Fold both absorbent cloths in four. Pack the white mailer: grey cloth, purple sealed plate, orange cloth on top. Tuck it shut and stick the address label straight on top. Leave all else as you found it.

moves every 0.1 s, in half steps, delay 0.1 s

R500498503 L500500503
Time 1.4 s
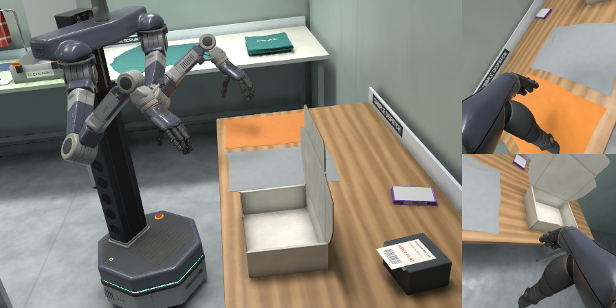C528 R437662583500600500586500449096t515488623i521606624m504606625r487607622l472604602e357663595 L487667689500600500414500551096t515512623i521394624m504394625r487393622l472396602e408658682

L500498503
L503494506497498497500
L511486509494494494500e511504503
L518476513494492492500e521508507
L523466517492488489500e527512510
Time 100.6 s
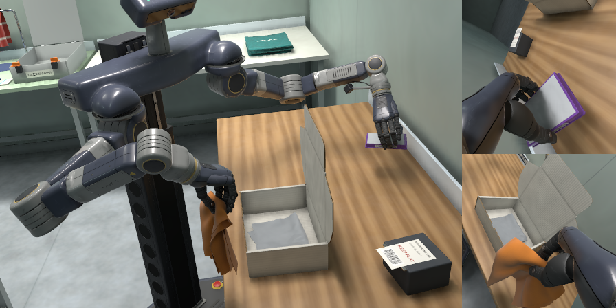C528 R476647471507600505580491559000t516535625i521551626m508550626r487547621l472549610e383629457 L607679594527596491530500595078t515499626i521406626m504406625r487410622l473408608e537649648

hold
Lt499488501
hold
hold
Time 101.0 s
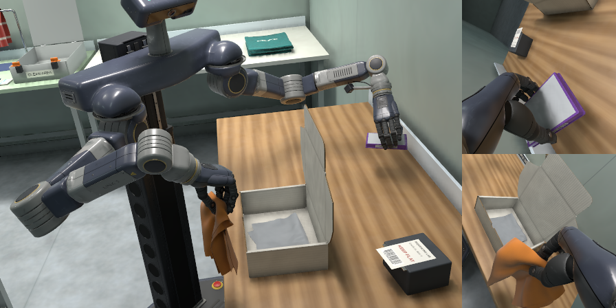C528 R476647471507600505580491559000t516535625i521551626m508550626r487547621l472549610e383629457 L608679594526596491530500595078t515499626i521406626m504406625r487410622l473408608e537649648

hold
hold
hold
hold
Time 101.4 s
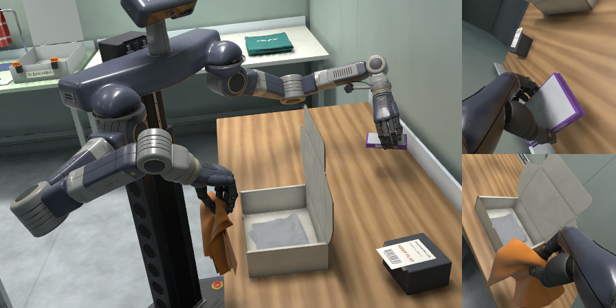C528 R476647471507600505580491559000t516535625i521551626m508550626r487547621l472549610e383629457 L608679594526596491530500595078t515499626i521406626m504406625r487410622l473408608e537649648

hold
hold
hold
hold
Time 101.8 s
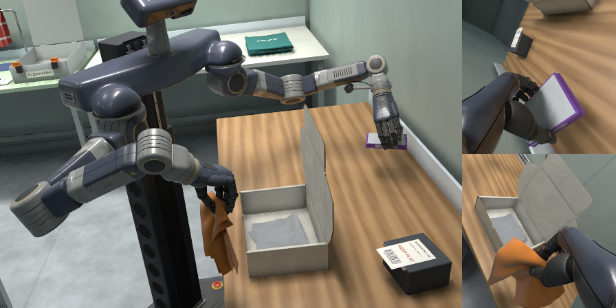C528 R476647471507600505580491559000t516535625i521551626m508550626r487547621l472549610e383629457 L608679594526596491530500595078t515499626i521406626m504406625r487410622l473408608e537649648

hold
hold
hold
hold
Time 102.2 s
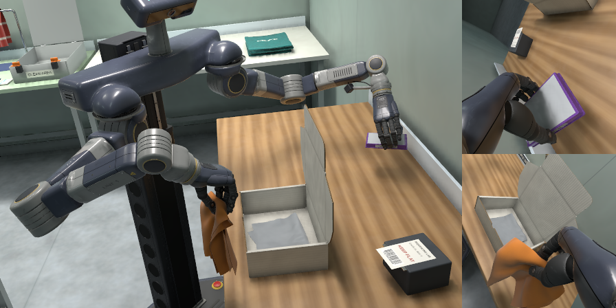C528 R476647471507600505580491559000t516535625i521551626m508550626r487547621l472549610e383629457 L608679594526596491530500595078t515499626i521406626m504406625r487410622l473408608e537649648

hold
B498497504
B495490513
B491480525
B487471537
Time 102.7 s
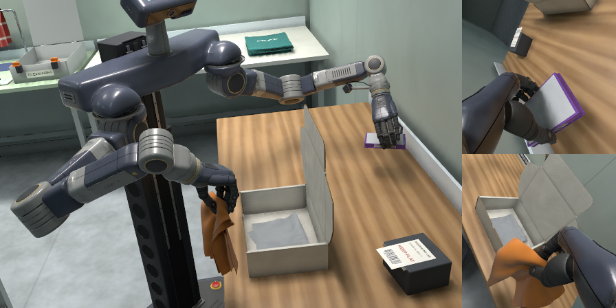C528 R477647471507600505579491561000t516535625i521551626m508550626r487547621l472549610e384629453 L605680598526596492528501596078t515499626i521406626m504406625r487410622l473408608e530649650

B483463548
B480455557
B478449564
B476445570
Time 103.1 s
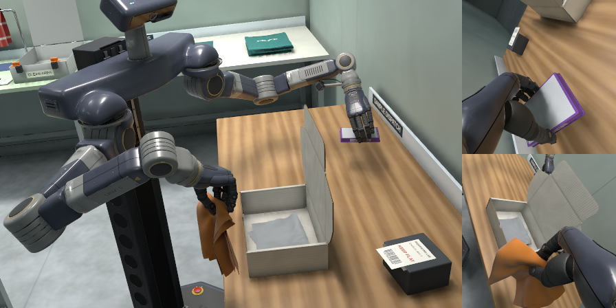C528 R475647469506600506569491572000t516535625i521551626m508550626r487547621l472549610e387629436 L582679614527596496513500599078t515499626i521406626m504406625r487410622l473408608e498649655

B475442574
B474440576
B475439576
B475441575
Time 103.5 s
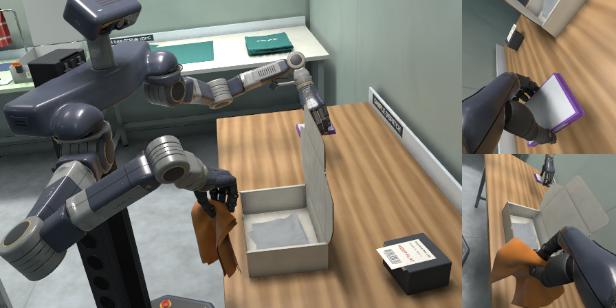C528 R474647468505600507553491584000t516535625i521551626m508550626r487547621l472549610e393629420 L551679631528596501493501600078t515499626i521406626m504406625r487410622l473408608e466649654

B476444572
B478448566
B480454558
B483462549
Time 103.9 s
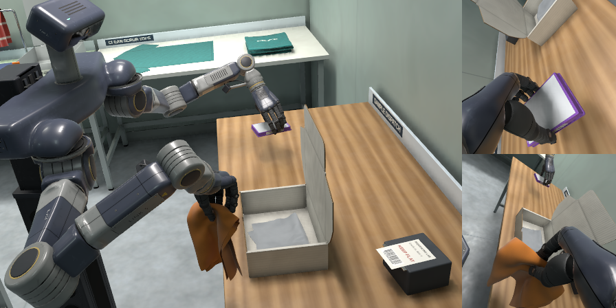C528 R474647465503600508533491594000t517535625i521551626m508550626r487547621l472549610e405629402 L513679641527596508471500596078t515499626i521406626m504406625r487410622l473408608e425649646

B486470539
Lt499489501i501508501 B490479528
B494488516
hold
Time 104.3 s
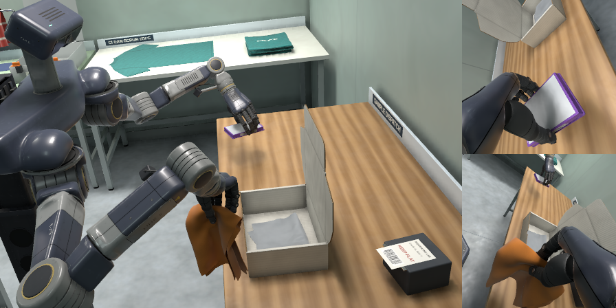C528 R474647463502600509521491597000t517535625i521551626m508550626r487547621l472549610e415629392 L490679643526596511459500591078t514499626i521407626m504406625r487410622l473408608e401649636

hold
hold
hold
hold
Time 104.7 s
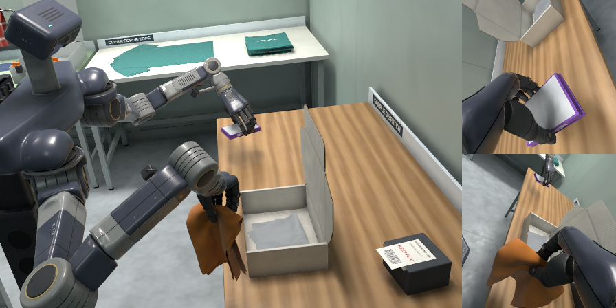C528 R474647464502600509521491597000t517535625i521551626m508550626r487547621l472549610e414629392 L490679644525596511459500591078t514499626i522407626m504406625r487410622l473408608e401649636

Lt501489501
hold
hold
hold
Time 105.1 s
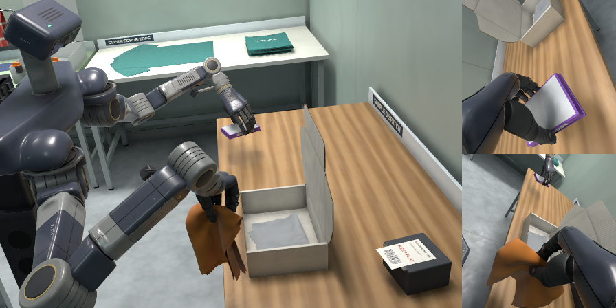C528 R474647464502600509521491597000t517535625i521551626m508550626r487547621l472549610e414629392 L489679643525596511459500591078t514499626i522407626m504407625r487410622l473408608e401649636

hold
hold
hold
hold
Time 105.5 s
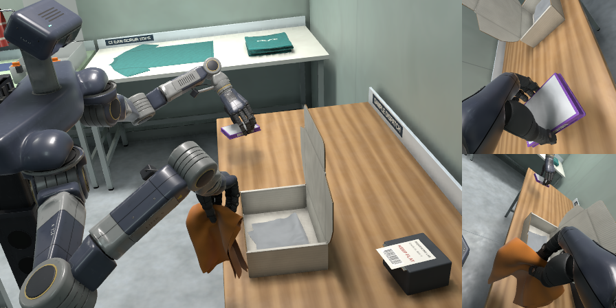C528 R474647464502600509521491597000t517535625i521551626m508550626r487547621l472549610e414629392 L489679643525596511459500591078t515500626i522407626m504407625r487410622l473408608e401649636

L506498452500488500500
L514496407500474500500
L516494388500470500500e482536484
L516494388500470500500e492526486
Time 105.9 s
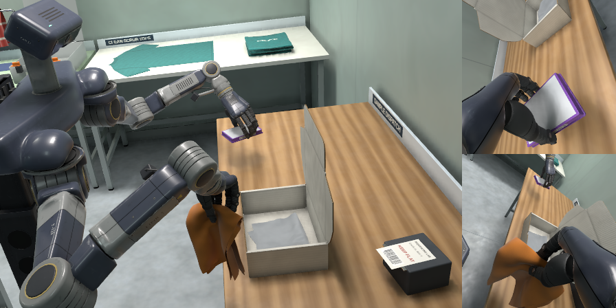C528 R474647464502600509521491597000t517535625i521551626m508550626r487547621l472549610e414629392 L492679631523596514448500585078t515500626i522407626m504407625r487410622l473408608e398655634

L517496390500468500500e503522486
L517496390499468499500t501488501i499507501e516518487
L517496390499470499500e527514487
L517496390499470499500e542508486
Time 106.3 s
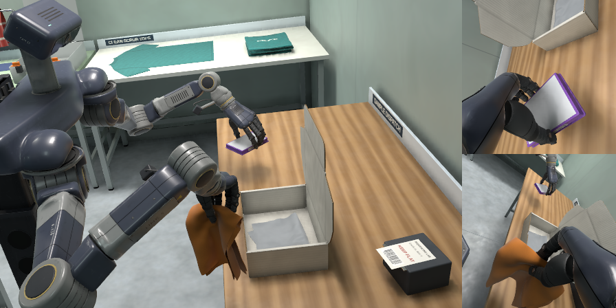C528 R474647464502600509521491597000t517535625i521551626m508550626r487547621l472549610e414629392 L495678610520596519431500573078t515499626i521407626m504407625r487410622l473408608e399658632

L516498391500470500500
L517500393500470500500
L517500393499470499500
L517502393499468499500
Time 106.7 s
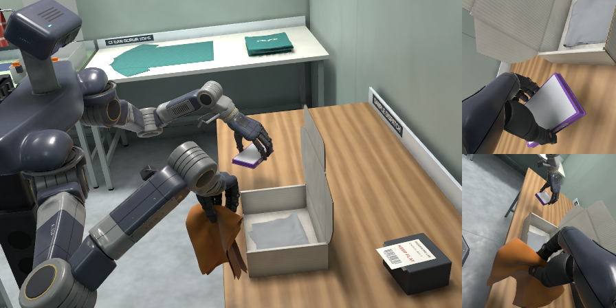C528 R474647464502600509521491597000t517535625i521551626m508550626r487547621l472549610e414629392 L499678586515596523417500556078t515499626i521407627m504407625r487410622l473408608e411660628

L517502393500468500500e595492451
L517502390500470500500e598486442
L517502393500470500500e595486428
L517502393499470499500e591486415
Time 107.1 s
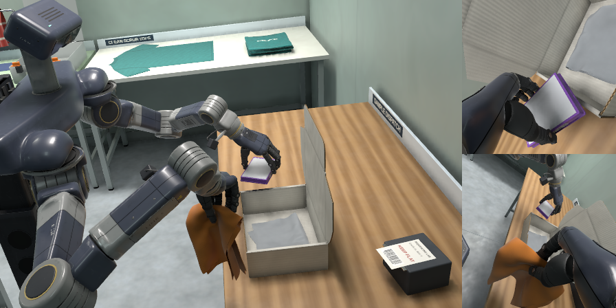C528 R474647464502600509521491597000t517535625i521551626m508550626r487547621l472549610e414629392 L503679559509596526405500532078t515499626i521407627m504407625r487410622l473408608e436658613

L517502393499470499500e584482405
L517502393500470500500e574482395
L517506398500470500500e561480391
L514514407500470497500e544484397
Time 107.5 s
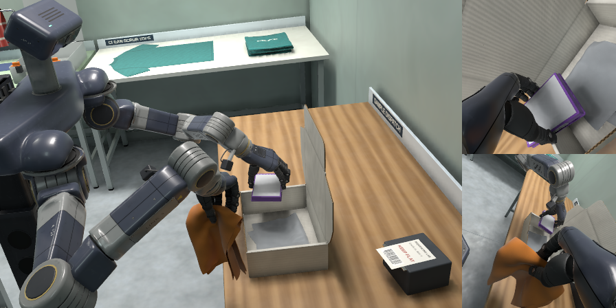C528 R474647463502600509521491597000t517535625i521551626m508550626r487547621l472549610e414629392 L507680536502596528400499509078t515499626i521407627m504407625r487410622l473408608e452654590

L513532428500480497500e523496421
L510550451499490499500e506510449
L507566473e494520472
L504572487e487526487
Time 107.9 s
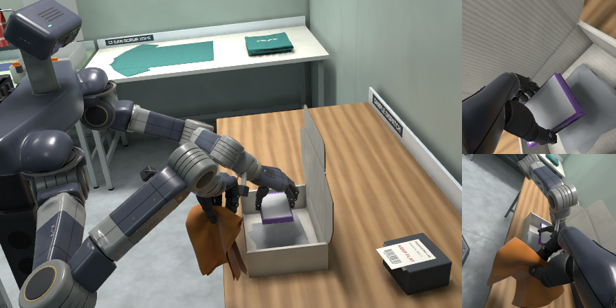C528 R474647463502600509521491597000t517535625i521551626m508550626r487547621l472549610e414629392 L510689521499596528400500496078t515499626i521407627m504407625r487410622l473408608e455655577

L501566496t499488501i500507500e487524496
L499556499
L497548500
L499542501t500491501i500506501m500504500
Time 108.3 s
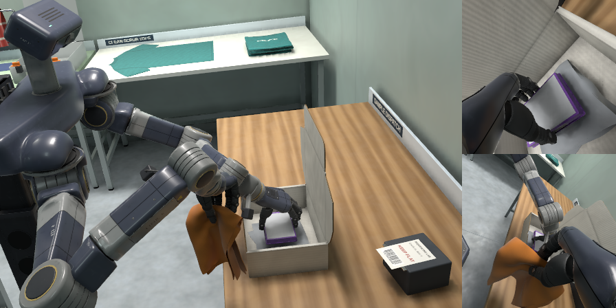C528 R474647463502600509521491597000t517535625i521551626m508550626r487547621l472549610e414629392 L511703520499596528400500496078t515499626i521407626m504407625r487410622l473408608e452660577

L499524501500500500500t500497500i500502500m500501500
Lt500501500i500499500m500499500r500499500l500499500
Lt500502500i500498500m500498500r500497500l500498499
Lt500503500i500497501m500497500r500496500l500497499
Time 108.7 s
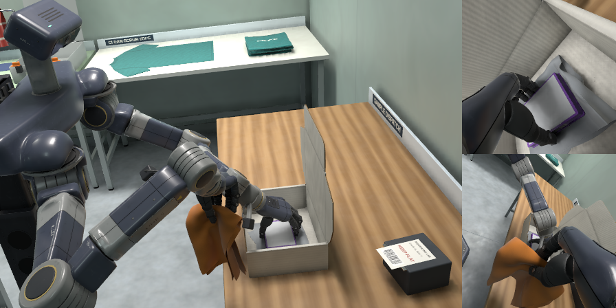C528 R474647463502600509521491597000t517535625i521551626m508550626r487547621l472549610e414629392 L511707520499596528400500496080t515501626i521406626m504406625r487410622l473408608e451661576

Lt500503500i500497501m500496500r500495500l500495498
Li500497500
Lt500502500i500497499m500494500r500491500l499492496
Li500497499l499493496
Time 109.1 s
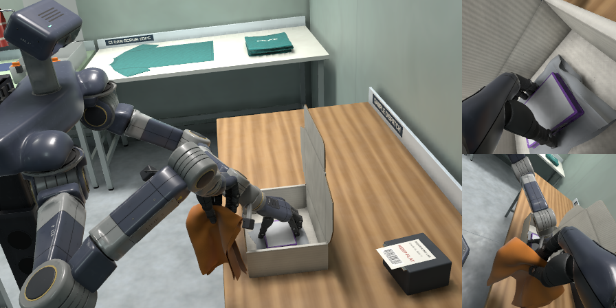C528 R474647463502600509521491597000t517535625i521551626m508550626r487547621l472549610e414629392 L511708520499596528400500496088t515504625i521402627m504402625r487404622l473404606e451661576

Lt500502499
hold
hold
Lt500502500i500496499
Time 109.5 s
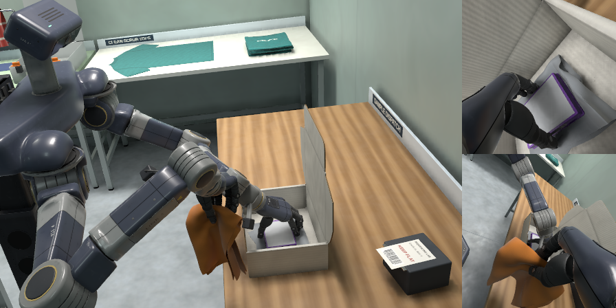C528 R474647463502600509521491597000t517535625i521551626m508550626r487547621l472549610e414629392 L511707520499596528400500496092t515506624i521401626m504397625r487397622l473400604e451661576

Lt500503500l499497499
L499498504
hold
Li500499500
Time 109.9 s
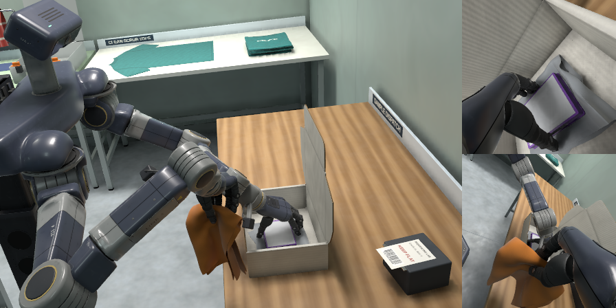C528 R474647463502600509521491597000t517535625i521551626m508550626r487547621l472549610e414629392 L511707520499596528400500496096t515509624i521398625m504397625r487397622l472397603e451661577

hold
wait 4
L499466501
L499434504t500495501i500501500m500504500r500503500l500501501
L496420510492500500500t500487501i500509500m500512500r500511500l501507504e511476520
